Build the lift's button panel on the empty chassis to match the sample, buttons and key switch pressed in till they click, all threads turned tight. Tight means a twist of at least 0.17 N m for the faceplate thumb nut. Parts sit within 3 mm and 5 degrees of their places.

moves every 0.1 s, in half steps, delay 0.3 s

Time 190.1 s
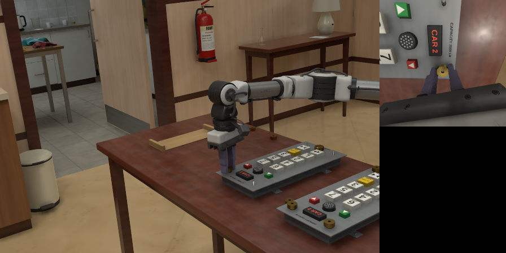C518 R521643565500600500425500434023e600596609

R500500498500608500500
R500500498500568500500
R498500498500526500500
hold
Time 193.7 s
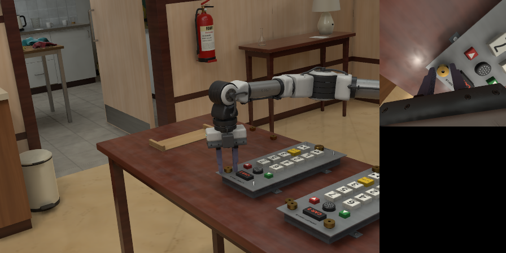C518 R520643565500600500598501519031e600595609

R500500500500384500500
R500500500500386498468
R500500500500422498500
R500500500500468500500
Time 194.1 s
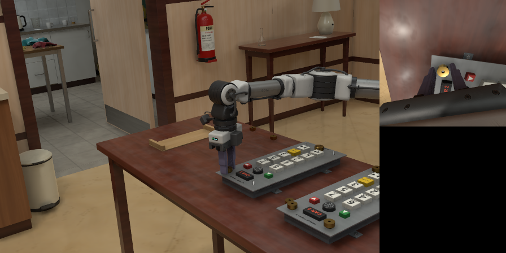C518 R520643565499600500549500587031e600595609

hold
R500500500500502500500
R500500500500540500500
R500500500500586500500
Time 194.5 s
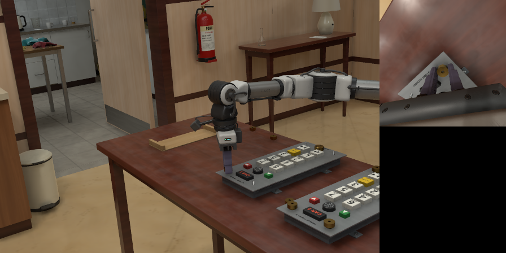C518 R520643565500600500494500600024e599596609

R500500500500612500500
R500500500500616500500
R500500498502616500500
R500500498502618500500
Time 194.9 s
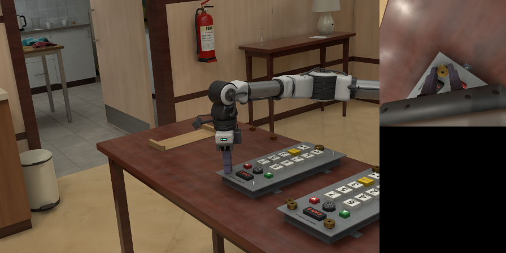C518 R520643565500600500525500597023e600595609

R500500498502618500500
R500500498500618500500
R500500498500618500500e498504498
R498500498500618500500
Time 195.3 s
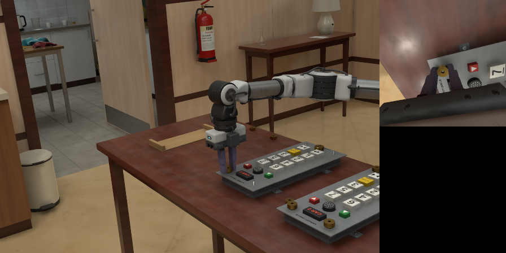C518 R520643565500600500590500544023e600595609

R498500498500616500500
R498500498502616500500
R498500498502618500500
R498500498500618500500
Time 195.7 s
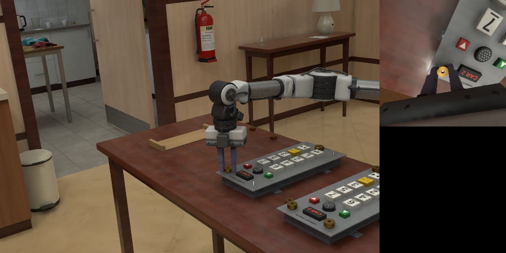C518 R521643565500600500591500458023e600595609

R498500498500618502500e498506502
R498500498502618502500
R498500498502618500500
R498500500502616500500
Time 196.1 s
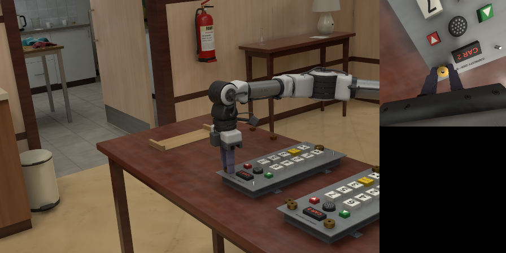C518 R521643565500600500527500404023e600595609

R498500500502604500500
R498500500502590500500
R498500500502570500500
R498500500500552500500
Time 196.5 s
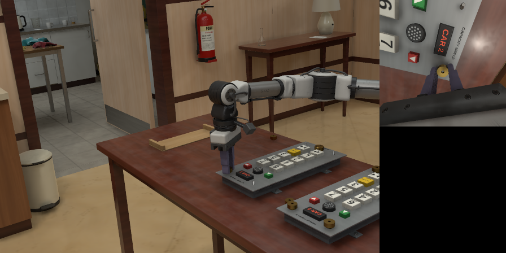C518 R521643565500600500443500418023e600596609

R498500500500536500500
R498500500500526500500
R498500500500516500500
hold
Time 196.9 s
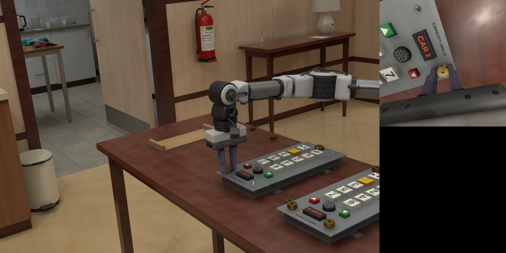C518 R521643565500600500409500458023e600595609

hold
hold
R498500500500502500510
R498498500500502500508
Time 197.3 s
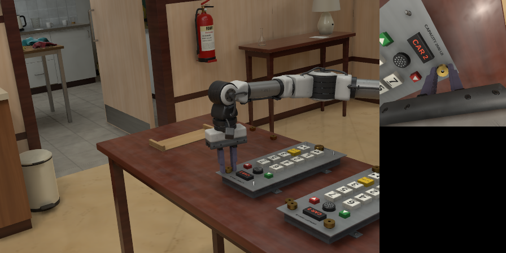C518 R520643565500600500405500469024e600595609

hold
hold
hold
R500500500
R500496500
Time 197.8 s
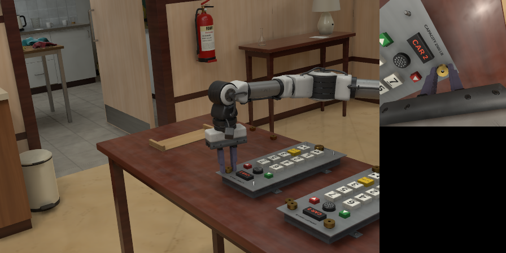C518 R520643565500600500405500470024e600595609

R500474500500498500500
R504450506500492500510
R519442531500472500500
R535448559500448500500
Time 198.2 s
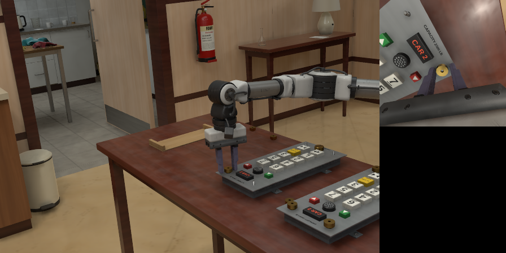C518 R520643565500600500405500470031e600595609

R545470583500428500500
R554490592500418500500
R556500594498416500500
R556500594498414500500e563492581
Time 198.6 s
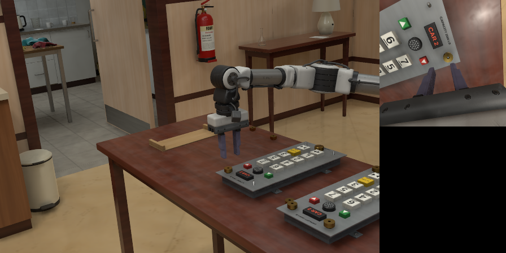C518 R524632572500600500413500451041e603590615

R554500594500414500500e566488573
R556500596500414498500
R554500596500414498500
R554500594500414500500e571494556
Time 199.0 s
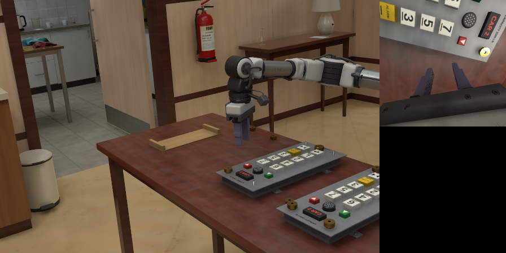C518 R535630592499600500458499409041e615589634

R556500594500414500500e572484550
R556498594500414500500e574492546
R554500596500414500500
R554500596500414498500
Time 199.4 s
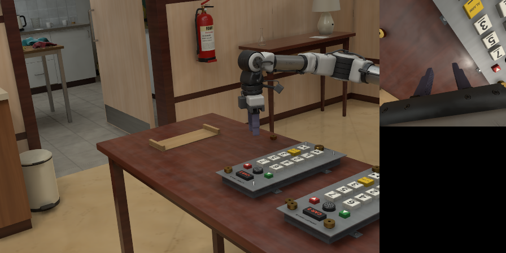C518 R547631613499600500521500402041e630588648

R554500594500414498500e569502530
R552502590498418500500e566488525
R544518573500432500500e556496519
R530536552500452500500
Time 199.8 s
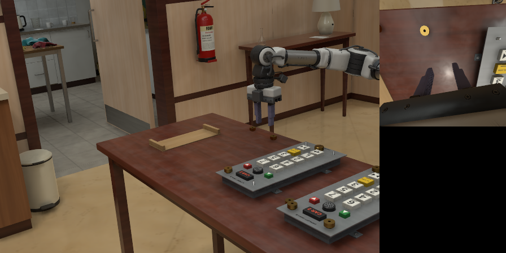C518 R558630634500600500575500434041e646589657

R516550527500474500500
R505548510500490500500
R502530500
R500510500
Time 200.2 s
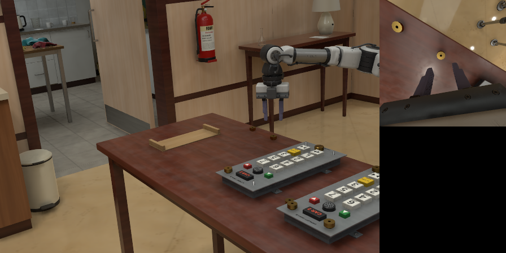C518 R568634650500600500598500478041e657589662

hold
hold
R496514500
R494530502
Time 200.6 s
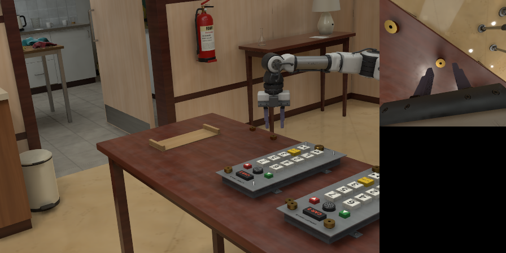C518 R568641651500600500598500483041e659593663

R494538502
R496536502
R496530500
R498524500
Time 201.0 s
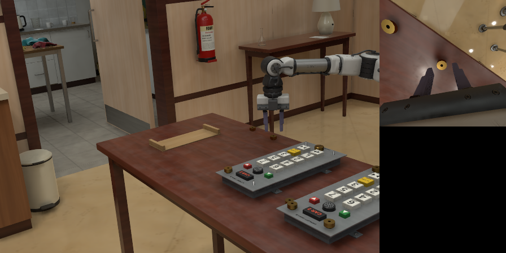C518 R567645651500600500598500482041e658594663

R500514500
hold
hold
R500500500500502500475
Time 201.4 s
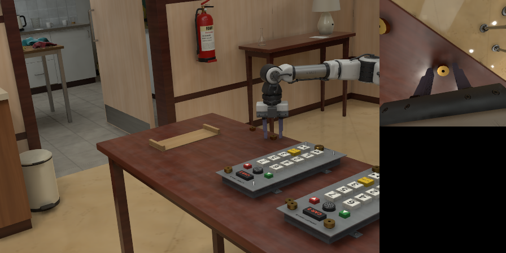C518 R567651652500600500598500482041e658597663

hold
hold
hold
hold
hold
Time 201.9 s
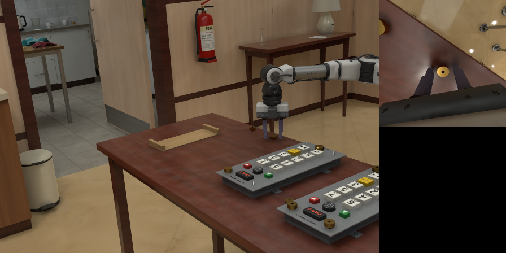C518 R567651652500600500598500482036e658598663

hold
R500500500500500500504
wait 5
R500472500
R500440500500498500500
R502410496500492500500
R505398486500482500500
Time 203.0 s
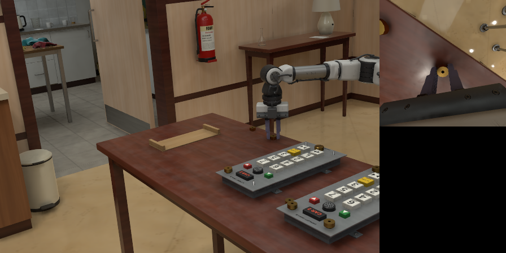C518 R567651652500600500598500482023e658598663

R515428465500454500500
R525470444500428500500
R531494435500414500500
R531498433500412498500e516482501
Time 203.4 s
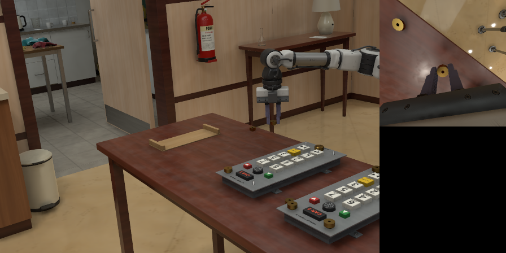C518 R567634650499600500599500488023e658589662

R531500433500414498500e510482499
R531500433498414500500e508496501
R529502433498412500500e504512504
R531500435500412500500
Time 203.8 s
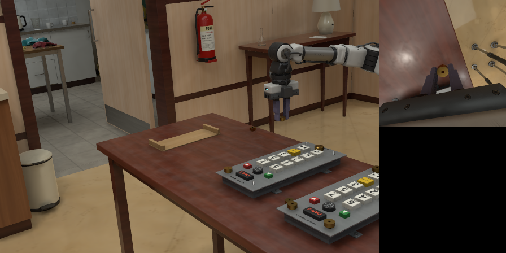C518 R574630637500600501589500546023e661586662

R529500433500414500500e500490498
R529502435500416498500e502480498
R527510442498424498500e494500499
R522522452498436498500e490518501
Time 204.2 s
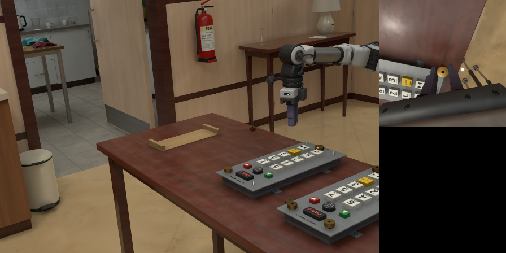C518 R580630623499600501542500591023e662587663

R514536471500460500500
R505542488500484500500
R502530496
hold
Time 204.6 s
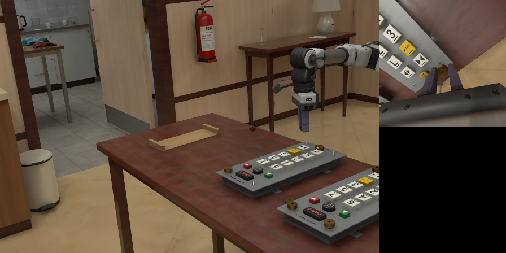C518 R586632612500600500492500600023e661587662

R500500500500500500500
hold
R498500502
R498504502
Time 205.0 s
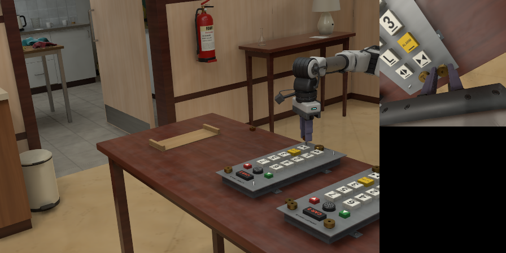C518 R587639609500600500480500598023e660590663

R498508504
R500510502
R500510502
R500512500
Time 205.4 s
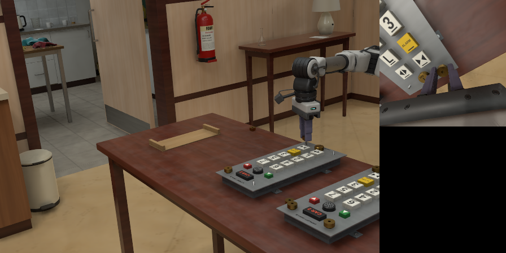C518 R587639609500600500480500598023e660590663

R500514500
hold
hold
R500502500500548500500
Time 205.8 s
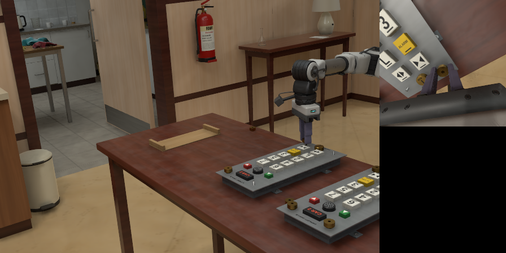C518 R587642609500600500480500598023e660591663

R500502500500596500500
R500502500500616500500
R500502500500618500500
R500502500502618500500
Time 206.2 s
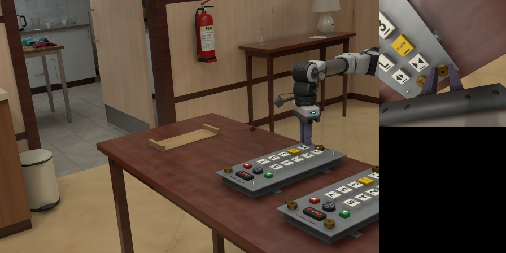C518 R587642609500600500493500600023e661591663

R500502500502616500500
R500502500500616500500
R500502500500618500500
R500502500500618500500
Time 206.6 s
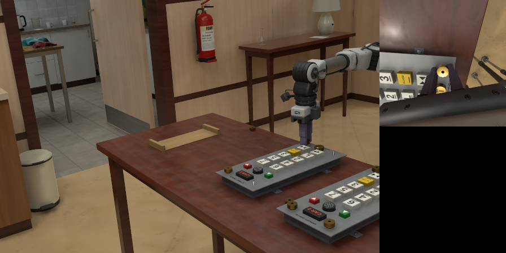C518 R587642609500600500572500570023e662586662

R500502498500616500500
R498502498502616500500
R498502498500618500500
R498502498500618500500
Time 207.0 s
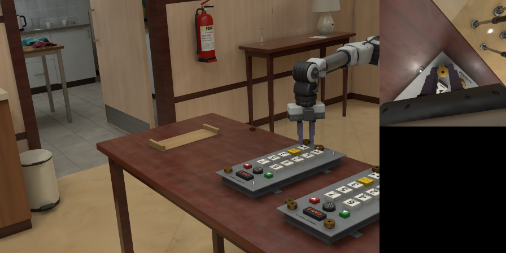C518 R587642610500600500600500490023e663580661

R498502498500618500500e498498498
R498502498500616500500
R498502498500616500500e498506502
R498502500500618500500e498508502
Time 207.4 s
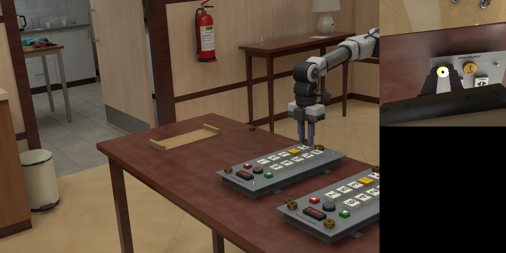C518 R587642609500600500556500417023e663573659

R498502500500618500500
R498502500502616500500e496506500
R498502500502616500500e496510502
R498502500500618500500
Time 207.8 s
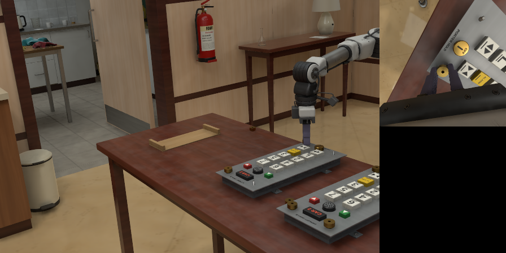C518 R587643609500600500473500404023e663574660

R498502500500618500500e498502500
R498502500500618500500
R498502500500608500500e498486494
R498502500500568498500
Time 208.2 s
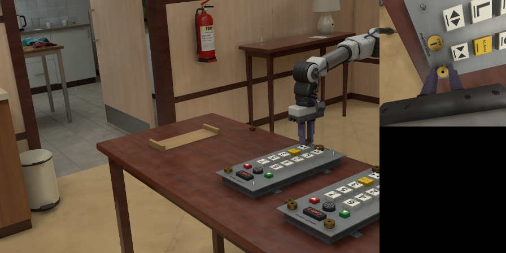C518 R587643609500600500409500459023e663573659

R498502500500526500500
hold
hold
R498502500500498500510
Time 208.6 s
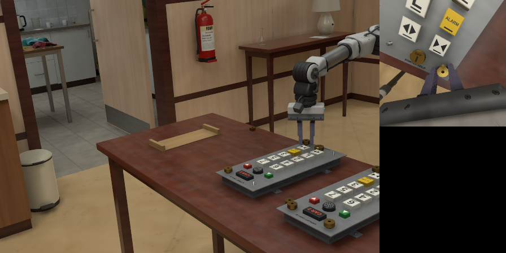C518 R587643609500600500404500526023e663571659

R498502500500498500508
hold
hold
R500500500500492500500
R502498500500452500500
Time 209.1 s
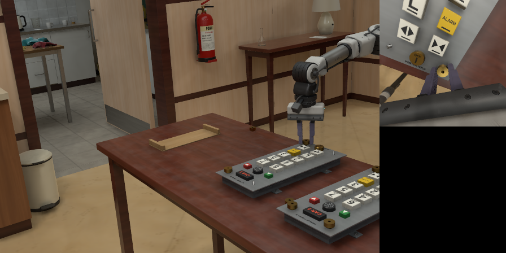C518 R587643609500600500405500531023e663571658

R500498502500408500500
R500500502500386500500
R500500500500384500500
R500500500500384500500e497538510
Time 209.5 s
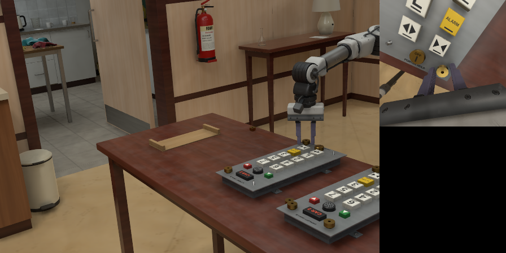C518 R587643609500600500401500517031e663572659

R500500500498382500500
R500500500498382500500
R500500500500384502500
R500500500500384500500
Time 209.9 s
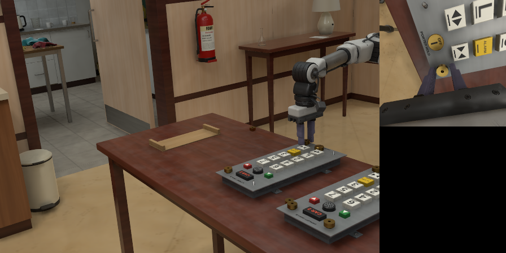C518 R587643609500600500422500437031e662579661

R500500500500382500500
R500500500500382500500
R500500500500384500500
R500500500498384500500
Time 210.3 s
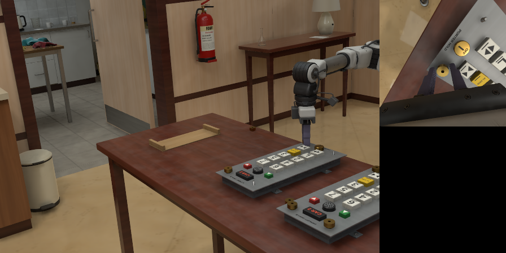C518 R587643609500600500499500400031e662585662

R500500500498382500500
R500500500500382500500
R500500500500384500500
R500502498500384500500
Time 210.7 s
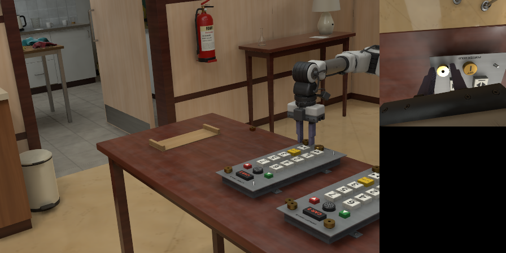C518 R587643609500600500576500435031e661590663

R500500500500382500500e494528501
R500500500500382500500
R500500500498384500500
R500500500498384500500e504482500
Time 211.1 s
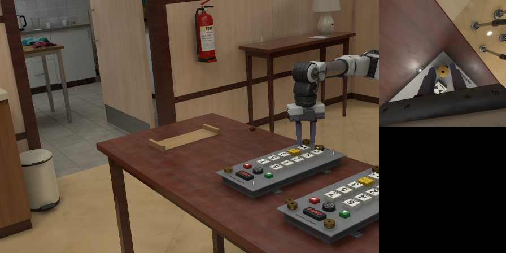C518 R587643609500600500600500505031e660594663

R500500500500384500500
R500500500500384500500
R500500500500390500486
R500500502500430500500
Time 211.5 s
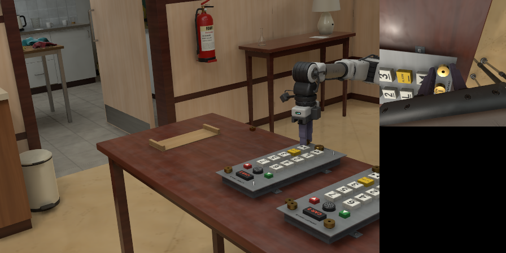C518 R587643609500600500551500586031e660597663

R500500500
hold
hold
R500500500500500500500
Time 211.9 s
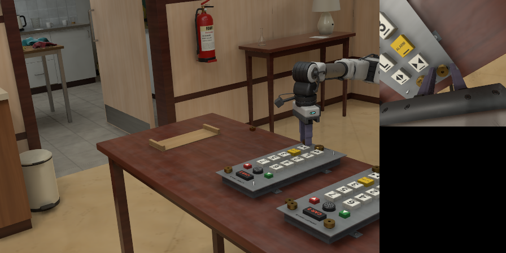C518 R587643609500600500481500598028e660598663

R500500500500508500500
R500500500500548500500
R500500500500592500500
R500500500502612500500
R500500500502616500500
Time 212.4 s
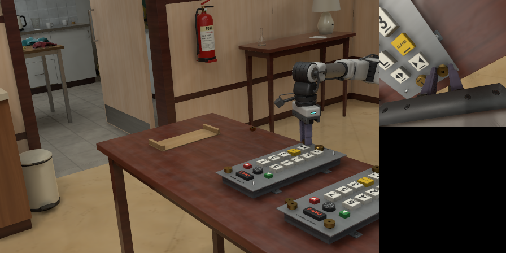C518 R587643609500600500482500598023e660598663

R500500500500618500500
R500500500500618500500
R500500500500616500500
R498500500500616500500
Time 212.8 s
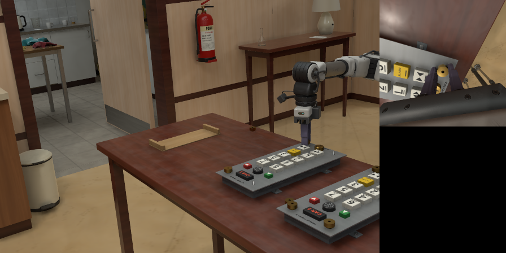C518 R587643609500600500554500584023e660594663

R498500500502618500500
R498500498500618500500
R498500498500616500500
R498500498500616500500
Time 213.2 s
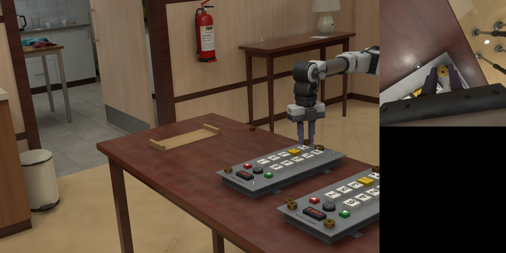C518 R587643609500600500599500512023e661590663

R498500500500618500500
R498500500500618500500
R498500500500618500500
R498500500500618500500
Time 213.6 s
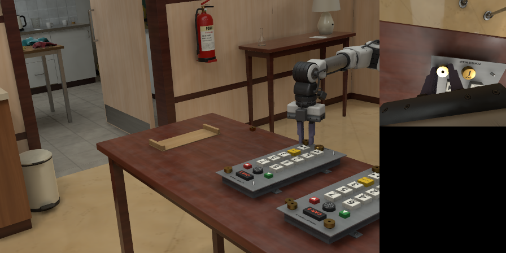C518 R587643609500600500573500432023e662584662

R498500500502616500500
R498500500502616500500
R498500500500618500500e498492496
R498500500500618500500e498504500
